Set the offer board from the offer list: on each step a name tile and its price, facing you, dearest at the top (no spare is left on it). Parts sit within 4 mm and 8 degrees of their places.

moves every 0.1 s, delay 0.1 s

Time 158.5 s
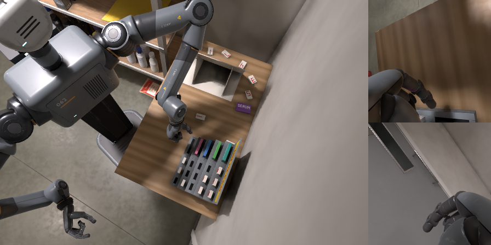C571 R403757222594521472474487404023t516519623i526574625m506544575r487540567e335675242 L502755324560578483579445525028t517485624i526425625m506456574r487460566e513652405

L477512526517519515500t500499500i500500499m500500501r500500501
L474511524514518517500t500499500i500498500
L473510522512518519500m500500501r500500501
L471509521508517521500
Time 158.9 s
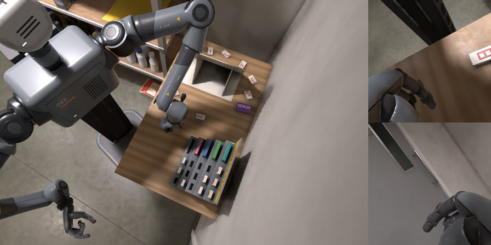C571 R403757222594521472474487404023t516519623i526574625m506544575r487540567e335675242 L490760335536593489592463490025t517483623i526426624m506456575r487460567e514648399

L470509520505515523500
L470508518501513525500
L471507519497511526500
L477506523492508526500
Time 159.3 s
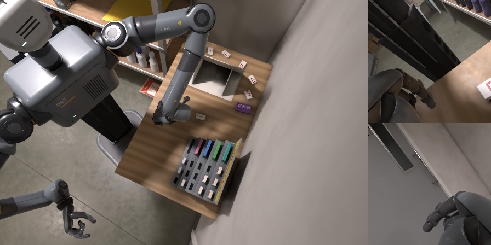C571 R403757222594521472474487404023t516519623i526574625m506544575r487540567e335675242 L476764343499599489595497468026t517483623i526425625m506456575r487460567e515652397

L485506528488504524500
L498508534485499518500e489506538
L511509538485495511500e485498540
L518510537488494504500e485495533
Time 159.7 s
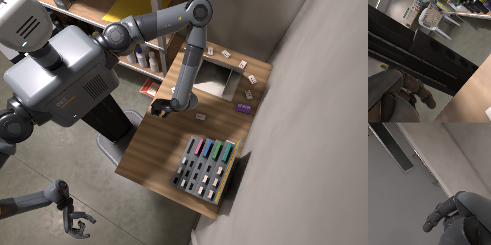C571 R403757222594521472474487404023t516519623i526574625m506544575r487540567e335675242 L471766356470591471591519463026t517483623i526425625m506456575r487460567e513658409

L520510533492494500500
L519510527495495498500
L517509522496496497500
L513508516498497498500
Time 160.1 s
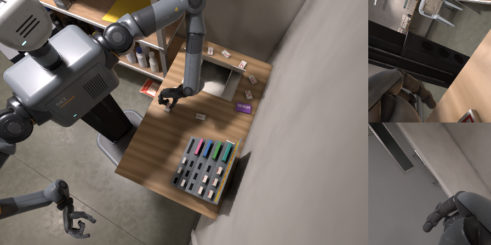C571 R403757222594521472474487404023t516519623i526574625m506544575r487540567e335675242 L479770369472587458594515469026t517483623i526425625m506456575r487460567e507656422

L509507512499498498500
L505504506
L502502502
hold
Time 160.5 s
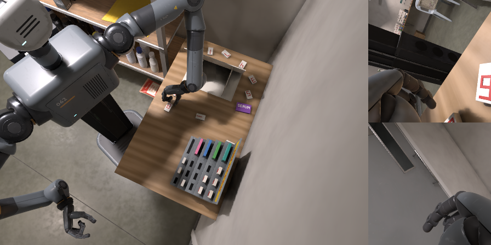C571 R403757222594521472474487404023t516519623i526574625m506544575r487540567e335675242 L482772373475586456595512471026t517483623i526425625m506456575r487460567e505656424

hold
L499507498
L499515496501501500500
L499517496
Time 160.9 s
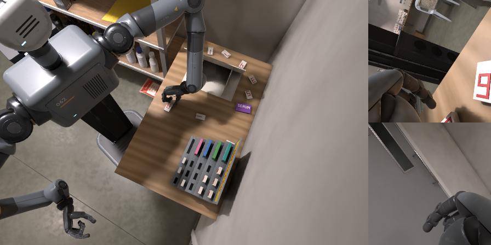C571 R403757222594521472474487404023t516519623i526574625m506544575r487540567e335675242 L482775372475586456595512471026t517483623i526425625m506456575r487460567e506657423

L499515496e504512495
L498510497e501511500
L499505499t500497500i500502500
L499502500t500491500i499508500
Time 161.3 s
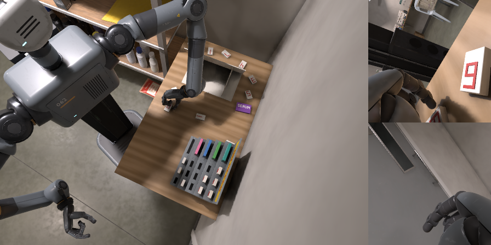C571 R403757222594521472474487404023t516519623i526574625m506544575r487540567e335675242 L482780371475587457595513470026t517483623i526425625m506456575r487460567e508662420

Lt500494500i499506500
L499502500t502494499i500504499m500500499r500500499
L500501500t502488498i499510498m500500497r500500497
L499498500t503481496i499516496
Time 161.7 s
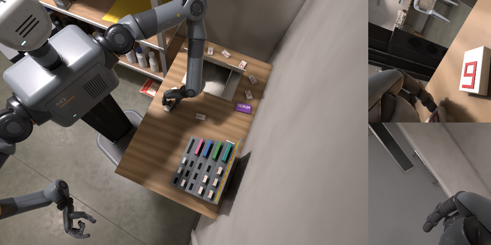C571 R403757222594521472474487404023t516519623i526574625m506544575r487540567e335675242 L482781371475587457595512470017t515477623i525432624m506456575r487460567e508662421

L499493500i499515496m500500497r500500497
L500487500t502489498i499510497m500500497r500500497
L500484500t502494499i500506498m500500497r500500497
L500489500m500500497r500500497
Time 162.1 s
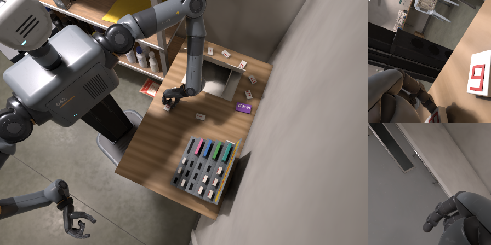C571 R403757222594521472474487404023t516519623i526574625m506544575r487540567e335675242 L481777371475587457595512470012t515474623i525433624m506456571r487460563e507661422

Lm500500497r500500497
Lm500500497
Lm500500497r500499497
L500498499
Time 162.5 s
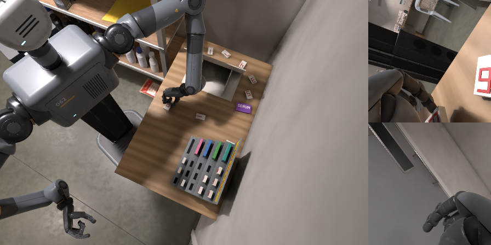C571 R403757222594521472474487404023t516519623i526574625m506544575r487540567e335675242 L481775371475587457595513470013t516474623i525433624m506456567r487460559e506659423

L501490495500502498500m500500497r500499498
L502481488501505495500
L504479479503508493500
L505480469505511491500m500499499r500499499
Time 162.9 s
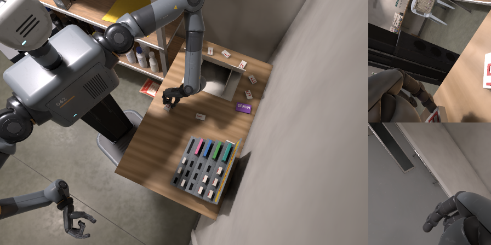C571 R403757222594521472474487404023t516519623i526574625m506544575r487540567e335675242 L482770367477588459594508466013t516474623i525433624m506456564r487458557e505656424

L506482460507514489500
L507483454508516487500
L507485452509517486500t501493498i499507498e521503451
L505486450511517485500t501491498i499509498
